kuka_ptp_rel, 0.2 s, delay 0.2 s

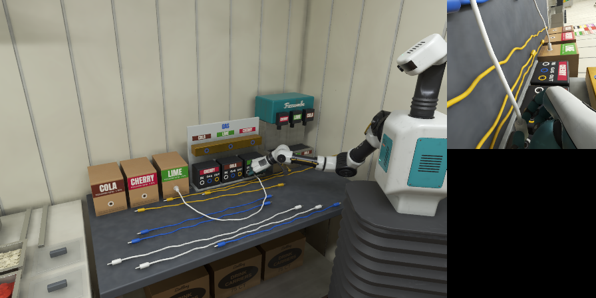R joints 11 38 84 39 -43 -58, 543 -513 52, 41 -51 -76, 78 63 0, 4, tips 20 33 106, 18 59 108, 7 45 63, -10 43 56, -22 42 51. Torso joints 390. Base. Camera 422 946 753, 18 -92 -35, -98 -19 0

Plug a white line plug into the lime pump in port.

PTP_REL {A1 0.58, A2 0.03, A3 -0.98, A4 0.96, A5 0.39, A6 -1.29}
GRIP(0.0)
SET_thumb({thumb_x -1.4, thumb_y -0.4, thumb_z 0.0})
